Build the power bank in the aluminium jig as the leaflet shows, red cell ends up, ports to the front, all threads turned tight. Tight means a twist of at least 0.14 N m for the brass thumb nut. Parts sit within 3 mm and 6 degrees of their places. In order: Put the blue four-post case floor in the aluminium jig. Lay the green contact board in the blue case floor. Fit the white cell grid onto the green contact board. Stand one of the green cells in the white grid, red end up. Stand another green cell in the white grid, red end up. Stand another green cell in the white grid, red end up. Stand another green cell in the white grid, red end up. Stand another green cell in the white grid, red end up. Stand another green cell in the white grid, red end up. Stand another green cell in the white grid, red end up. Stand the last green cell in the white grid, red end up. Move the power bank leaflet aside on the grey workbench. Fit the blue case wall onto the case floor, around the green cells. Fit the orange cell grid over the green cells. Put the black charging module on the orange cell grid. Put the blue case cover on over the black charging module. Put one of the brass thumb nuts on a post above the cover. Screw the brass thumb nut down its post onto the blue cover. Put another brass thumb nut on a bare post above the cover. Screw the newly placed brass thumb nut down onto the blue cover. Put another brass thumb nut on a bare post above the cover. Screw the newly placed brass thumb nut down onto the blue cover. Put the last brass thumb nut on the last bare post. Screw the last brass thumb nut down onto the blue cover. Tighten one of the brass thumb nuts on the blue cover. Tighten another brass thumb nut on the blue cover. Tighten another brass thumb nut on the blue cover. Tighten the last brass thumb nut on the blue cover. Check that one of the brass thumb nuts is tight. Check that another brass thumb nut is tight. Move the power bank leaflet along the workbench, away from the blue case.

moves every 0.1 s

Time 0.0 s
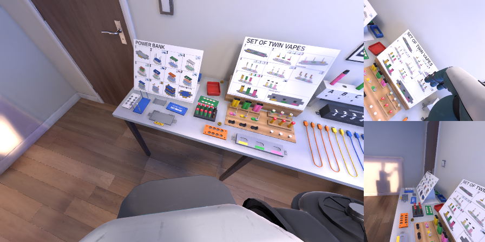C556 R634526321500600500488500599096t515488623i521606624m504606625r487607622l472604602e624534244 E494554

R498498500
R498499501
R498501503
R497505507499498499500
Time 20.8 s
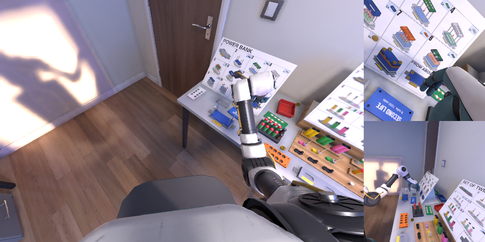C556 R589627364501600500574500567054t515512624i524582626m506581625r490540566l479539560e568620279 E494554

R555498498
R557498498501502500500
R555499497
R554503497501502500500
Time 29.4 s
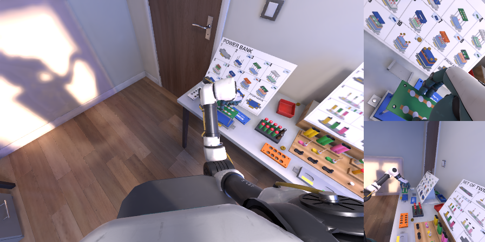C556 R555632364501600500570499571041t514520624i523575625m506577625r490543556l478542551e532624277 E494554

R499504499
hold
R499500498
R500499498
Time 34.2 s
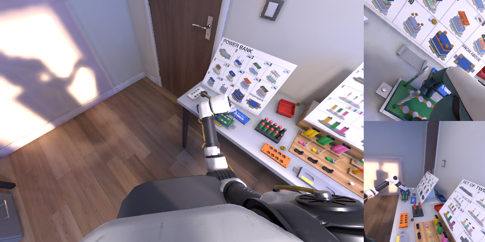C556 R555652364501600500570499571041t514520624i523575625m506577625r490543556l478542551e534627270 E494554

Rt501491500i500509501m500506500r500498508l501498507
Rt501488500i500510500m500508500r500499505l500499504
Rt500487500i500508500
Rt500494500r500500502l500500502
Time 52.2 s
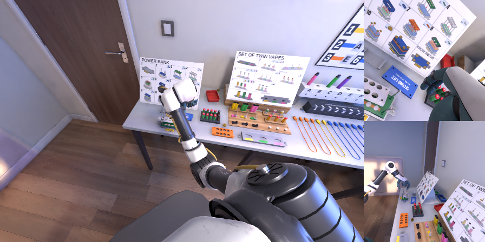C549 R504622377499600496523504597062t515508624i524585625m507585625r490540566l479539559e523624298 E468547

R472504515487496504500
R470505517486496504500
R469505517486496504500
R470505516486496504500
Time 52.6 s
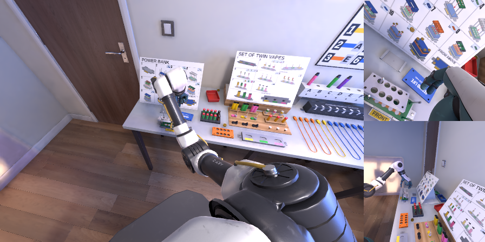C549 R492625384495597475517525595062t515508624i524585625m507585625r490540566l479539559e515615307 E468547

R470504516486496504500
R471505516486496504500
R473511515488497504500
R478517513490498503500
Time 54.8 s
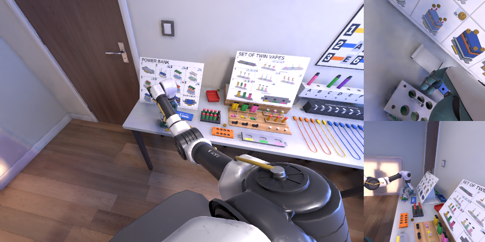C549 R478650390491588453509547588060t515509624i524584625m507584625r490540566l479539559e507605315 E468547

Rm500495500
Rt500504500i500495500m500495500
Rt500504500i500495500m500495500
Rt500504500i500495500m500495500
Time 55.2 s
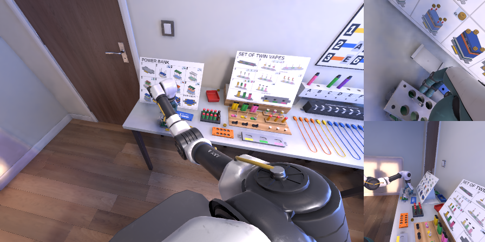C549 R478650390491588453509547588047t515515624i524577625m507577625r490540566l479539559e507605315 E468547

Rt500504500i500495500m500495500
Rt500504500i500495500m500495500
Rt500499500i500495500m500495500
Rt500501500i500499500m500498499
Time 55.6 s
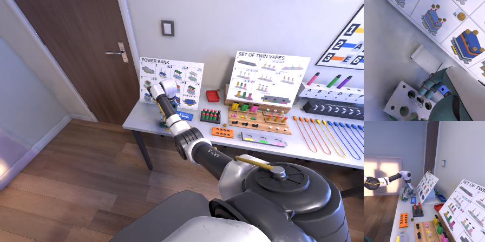C549 R479650390491588454509547588042t515517624i524572625m507575626r490540566l479539559e507605315 E468547

Rt500509499i499496499m499495498r500500499l500500499
Rt501517497i499493498m499492497r500500497l500500497
Rt501522496i499491498m499490497l501500497
Ri499490498r500500497
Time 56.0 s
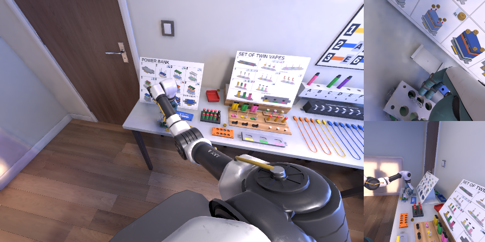C549 R478650390491588453509547588042t515517624i524572625m506574625r490540564l479539558e507605315 E468547

Rr500500497l501501497
hold
Rr500500497
Rr500500497l500500498
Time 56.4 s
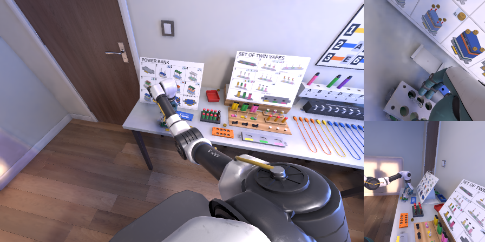C549 R478650390491588453509547588041t515517625i523572625m506575625r490540561l479540554e507605315 E468547

R500498498499500500500
R500497499497501500500
R500496500496502500500r500501498l500501498
R500496500496502500500
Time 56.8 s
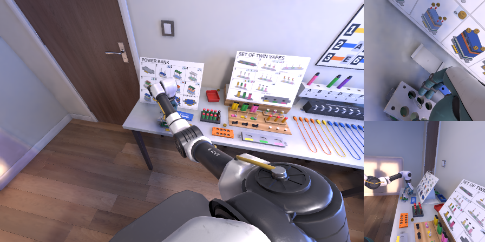C549 R478650390490586450510550586041t513518625i523572625m506575626r490540558l479540552e507603316 E468547

R500496500496501500500
R500495500495501499500r499501499l500501499
R501495499495502499500
R501495499496502500500
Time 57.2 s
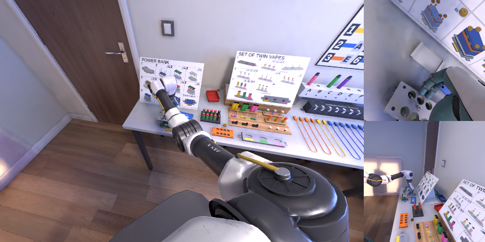C549 R479649390490583445513556582041t513518625i523572625m506575626r490541556l478542551e506598320 E468547

R501495499497501500500r500502499
R500493499
R500492499
R500491499
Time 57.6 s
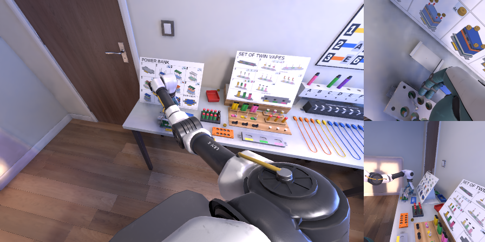C549 R479647390490581443513558580041t513518625i523572625m506575626r490543556l478542551e505596321 E468547

R500491499
R500491498
R500492498
R500494499
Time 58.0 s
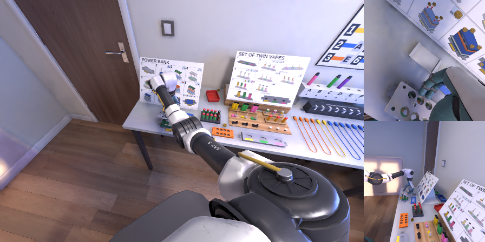C549 R479644390490581443513558580041t513518625i523572625m506575626r490543556l478542551e506596321 E468547

R500496499
hold
hold
hold
R500497498
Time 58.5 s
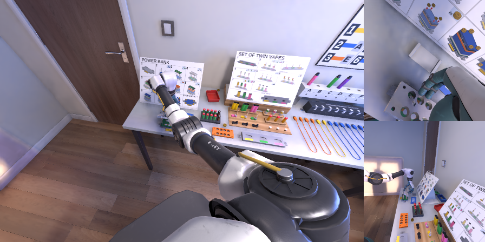C549 R479644390490581443513558580041t513518625i523572625m506575626r490543556l478542551e506596321 E468547

R500495498
R500493498
R500491498
R499489498
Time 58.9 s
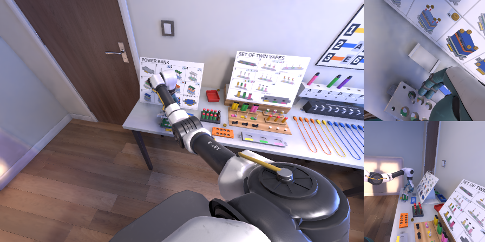C549 R479641390490581443513558580041t513518625i523572625m506575626r490543556l478542551e506596321 E468547

R499489498
R500489498
R500489499
R500488499
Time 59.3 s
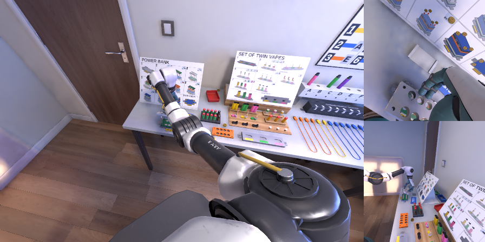C549 R479638390489581443513558580041t513518625i523572625m506575626r490543556l478542551e505595321 E468547

R500488498
R500489498
R500489499
R500489499
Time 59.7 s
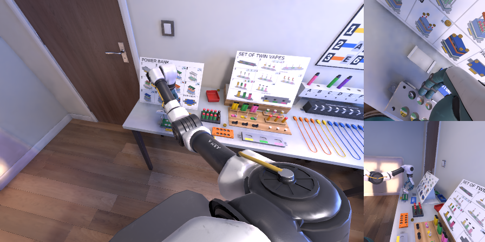C549 R479634390490581443513558580041t513518625i523572625m506575626r490543556l478542551e505594322 E468547

R500489498
R500489498
R500488498
R500488499
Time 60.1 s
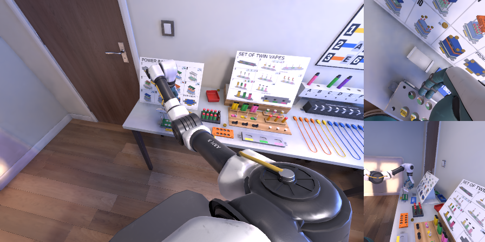C549 R479631390490581443513558580041t513518625i523572625m506575626r490543556l478542551e505593322 E468547

R500489499
R500492498501501500500
R501494497503501499500
R502496495505500498500
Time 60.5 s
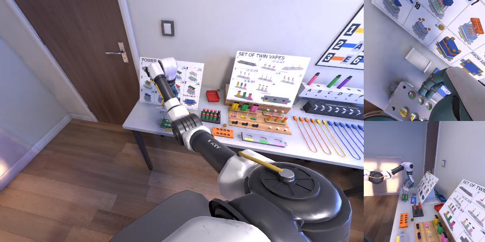C549 R479628390489582444514557581041t513518625i523572625m506575626r490543556l478542551e505594322 E468547

R503496494508500498500
R504498493511500498500
R505498493513500498500
R506498492515501497500
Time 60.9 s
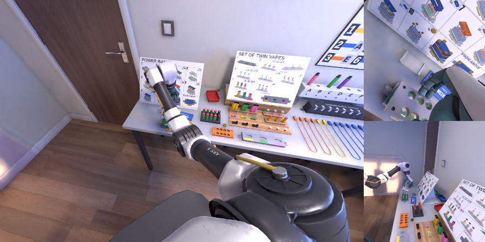C549 R481628388492591459516541590041t513518625i524572625m506575626r490543556l478542551e506602316 E468547

R506499491516501496500
R506501490516501496500
R506502490516501497500
R507502491515501497500
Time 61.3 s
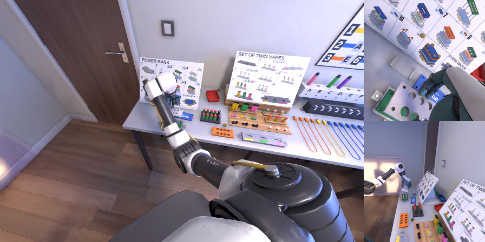C549 R484629386496598482519519596041t513518625i524572625m506575626r490543556l478542551e507613306 E468547

R506502491514500497500
R505502492512500497500
R503502494510500498500
R502501495507501498500
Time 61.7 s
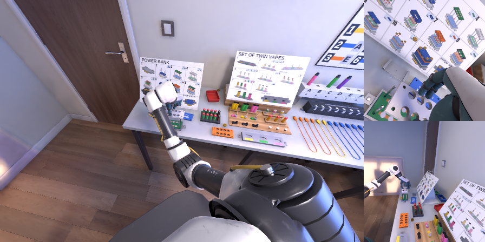C549 R486630384499600498520502598041t513518625i524572625m506575626r490543556l478542551e508620297 E468547

R501500496505501499500
hold
hold
hold
R499498499
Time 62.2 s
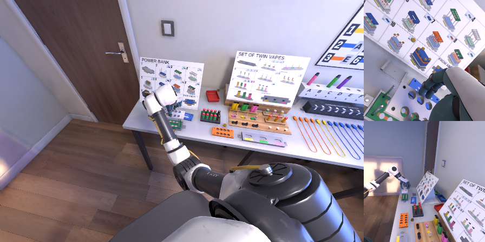C549 R487631384500600501521499598041t513518625i524572625m506575626r490543556l478542551e508621294 E468547

R497499500
R494499500
R493499500
R494499500500499500500
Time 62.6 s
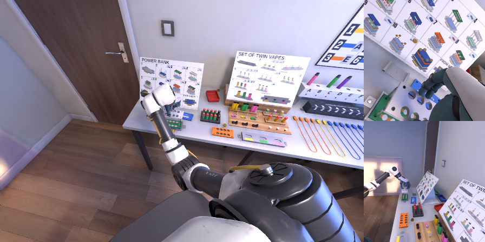C549 R485631384500600501521499598041t513518625i524572625m506575626r490543556l478542551e506621294 E468547

R494498500
R495498499
hold
R499499499
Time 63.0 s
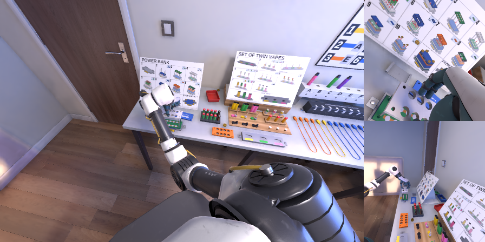C549 R483631384500600501520499598041t513518625i524572625m506575626r490543556l478542551e505620294 E468547

R499500499
hold
R500500498
R500501498
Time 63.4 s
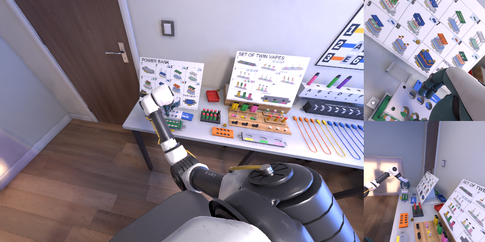C549 R483632384500600501520499598041t513518625i524572625m506575626r490543556l478542551e505620294 E468547

R500501499
R500500499
R500499499
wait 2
R500499499
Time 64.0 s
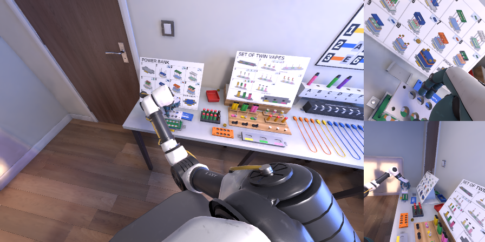C549 R483633384500600501520499598041t513518625i524572625m506575626r490543556l478542551e505621294 E468547

R500502499
R500504498
R500503498
hold
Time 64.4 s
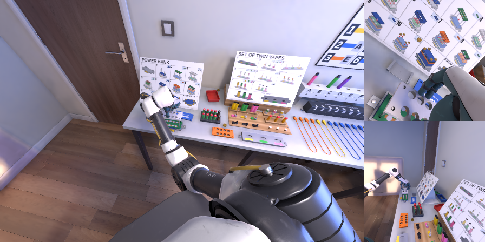C549 R483634384500600501520499598041t513518625i524572625m506575626r490543556l478542551e506621293 E468547

R500499498
R500499499
hold
R499499500
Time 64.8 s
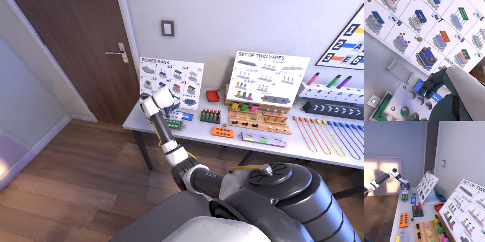C549 R483635384500600501520499598041t513518625i524572625m506575626r490543556l478542551e506621293 E468547

hold
R499499498
R499500498
R500500498
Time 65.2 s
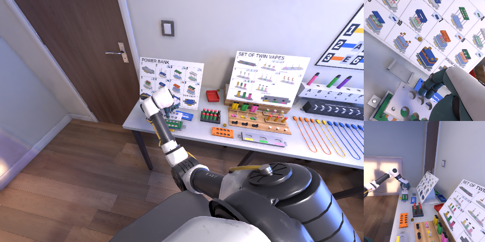C549 R483635384500600501520500598041t513518625i523572625m506575626r490543556l478542551e506621293 E468547

hold
hold
R500499499
hold
R500500499
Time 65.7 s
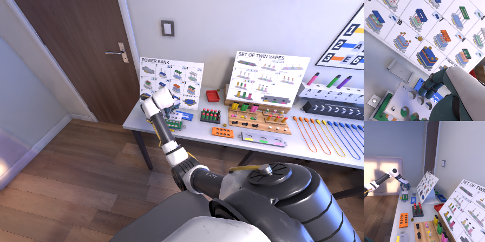C549 R483636384500600501520499598041t513518625i524572625m506575626r490543556l478542551e506621293 E468547

R499502499
R499504499
R499504498
R500504498
